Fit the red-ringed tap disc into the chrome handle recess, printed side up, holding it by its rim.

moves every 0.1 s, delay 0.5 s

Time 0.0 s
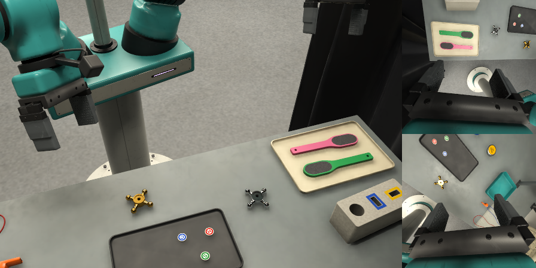C545 R448611359523588460469467411094 L569603426497589455402489485094

hold
R505503499501501500500
R513507499502502499496
R523512498504503499500
R532516497506504499493
R539520496506505498500
R539521496506506498493
R540522495506507499500
R541523495506507499493
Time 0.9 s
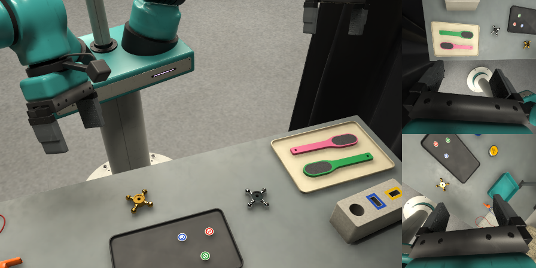C545 R453614359523590462466471411090 L569603426497589455402489485094

R540525496506507499500
R539526495506508499493
R538527495506509499500
R537529494505509499492
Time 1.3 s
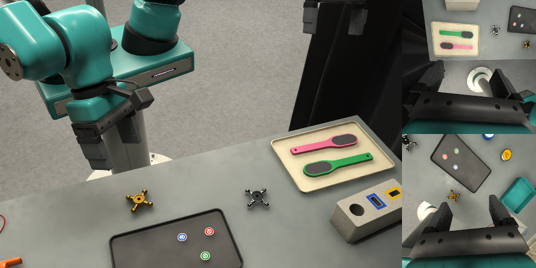C545 R468622357522592468459479411076 L569603426497589455402489485094

R534530494505509499500
R533533494506510499500
R527533495505510500500
R520530495504509500500
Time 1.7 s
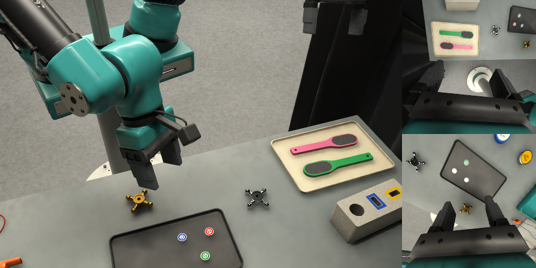C545 R486633355520595475448488415062 L569603426497589455402489485094

R514526496504508500500
R507520497503506500500
R503513498502503500500
R502507499501502500500
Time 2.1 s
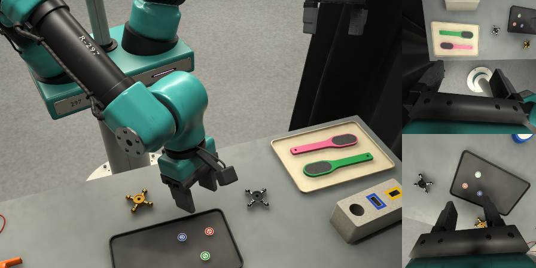C545 R502649353516597481435496424054 L569603426497589455402489485094

R501503500
hold
hold
R500501500500501500491
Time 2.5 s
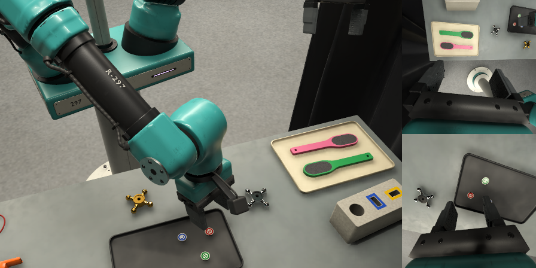C545 R506658351515598485428500431054 L569603426497589455402489485094

R501506498500504500500
R501512495500509500478
R502519492500513500500
R502523492500515500500
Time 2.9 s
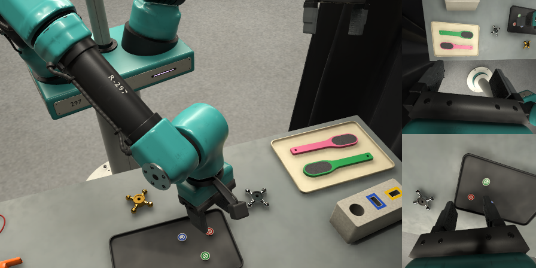C545 R506659351514598485427500431054 L569603426497589455402489485094

R501519495500511500500
R501512498500506500500
R500509499500503500500
R500508500
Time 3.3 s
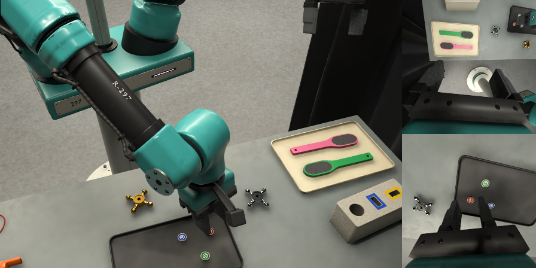C545 R507662349513598483421500439032 L569603426497589455402489485094

R500506500
R500503500
hold
R500501500
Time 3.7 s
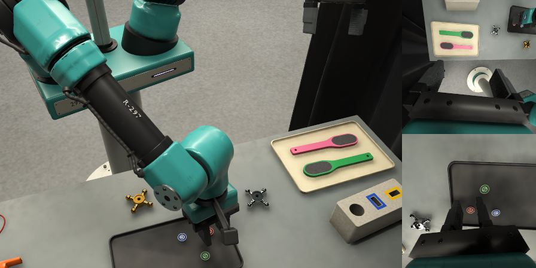C545 R507670348511598482413500451029 L569603426497589455402489485094

hold
hold
R499500500
R499499500500500500485
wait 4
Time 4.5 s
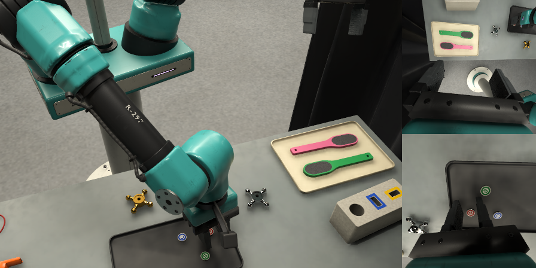C545 R507672348510598482413500451029 L569603426497589455402489485094

hold
R501492501500498500497
R503484503500497501500
R509477509500495501500
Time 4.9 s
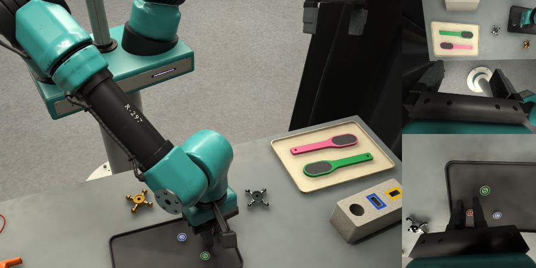C545 R507672348510598482413500451017 L569603426497589455402489485094

R516476516501494501500
R523481524502492501500
R530490531502491501500
R531497533502492501500
R530499531501493501500
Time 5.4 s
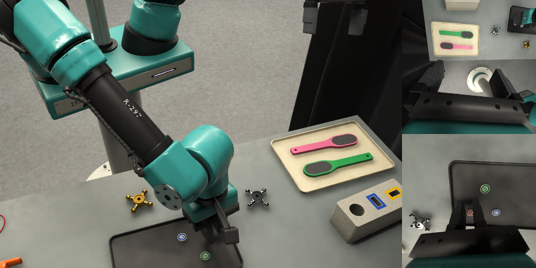C545 R508667349510598483414500448017 L569603426497589455402489485094

R524500525501494501500
R518500519501495500500
R510500510501497500500
R506500506
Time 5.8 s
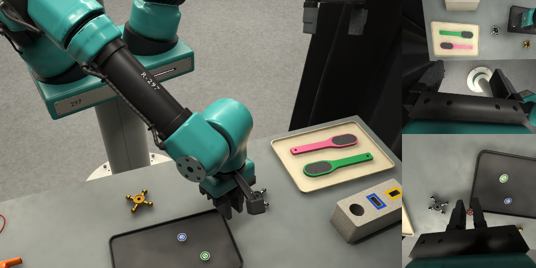C545 R517660358511598486420500440017 L569603426497589455402489485094

hold
hold
hold
R503504499501500501500
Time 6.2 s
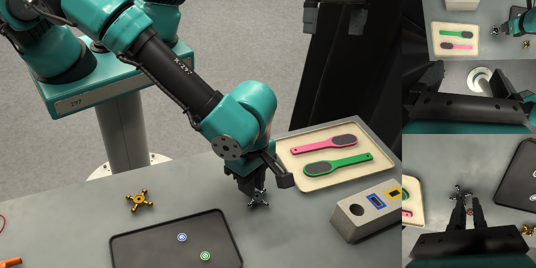C545 R528660370511599488426500432017 L569603426497589455402489485094

R506510498502500502500
R508515497504500503500
R509515496504500504500
R508513497503500504500
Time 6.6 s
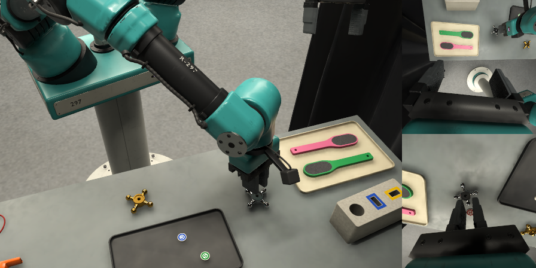C545 R529660371510599489427500432017 L569603426497589455402489485094

R506508499502499502500
R503505499
R502505499
R501503499
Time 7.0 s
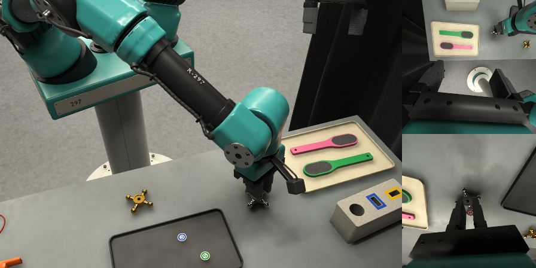C545 R532665370507600493427500432017 L569603426497589455402489485094

R501501499
R501500498499500499500
R501501499497500497500
R501501499495501495500
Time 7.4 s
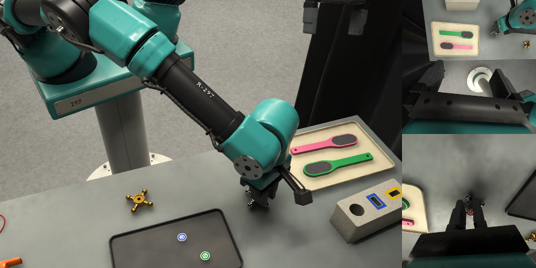C545 R534669369504600495428500431017 L569603426497589455402489485094

R500500500495501495500
R500501500497500497500
hold
hold
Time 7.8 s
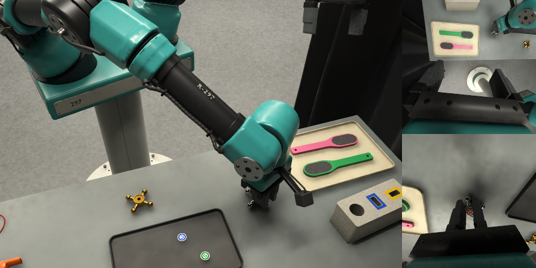C545 R535669369506600493428500431017 L569603426497589455402489485094

R500501500499500500504
R500501500499500500513
R500500500
R500499500500500500511
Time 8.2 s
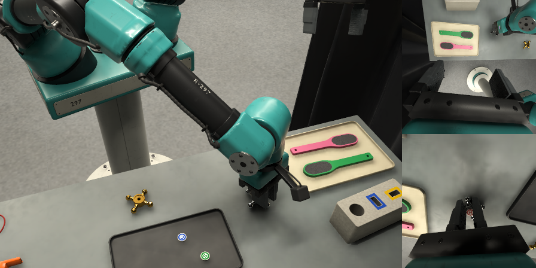C545 R535669369511599489427500432017 L569603426497589455402489485094

R499494501
R498488502500500499509
R495478505499500498500
R491471509498500498506
R489464512497500498500
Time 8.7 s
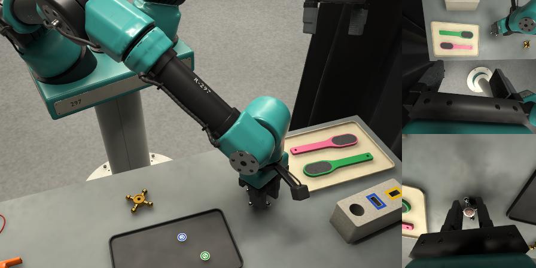C545 R535669369511599488427500432034 L569603426497589455402489485094

R489464513498500498500
R491471510499500499500
R493480507499500499500
R497492503
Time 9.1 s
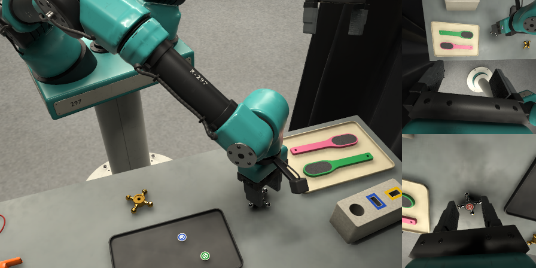C545 R533662371513598487427500432052 L569603426497589455402489485094

R499497501
hold
hold
hold
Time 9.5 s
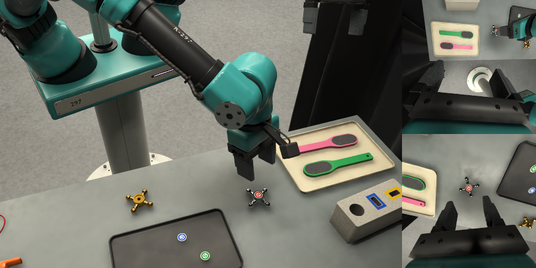C545 R529649375515598484427500432054 L569603426497589455402489485094

hold
hold
hold
hold
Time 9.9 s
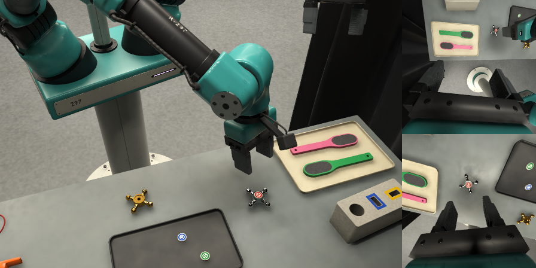C545 R528646376516597483427500432054 L569603426497589455402489485094

hold
hold
hold
hold
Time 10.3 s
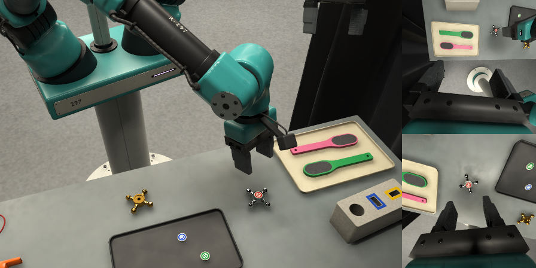C545 R528647376516597483427500432054 L569603426497589455402489485094

hold
hold
hold
hold
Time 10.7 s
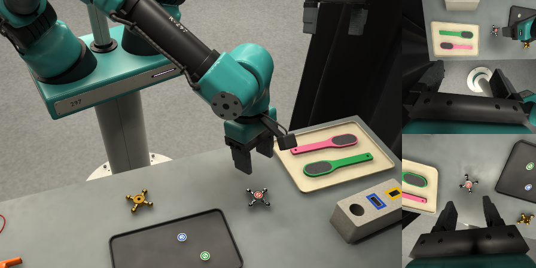C545 R528647376516597483427500432054 L569603426497589455402489485094

done
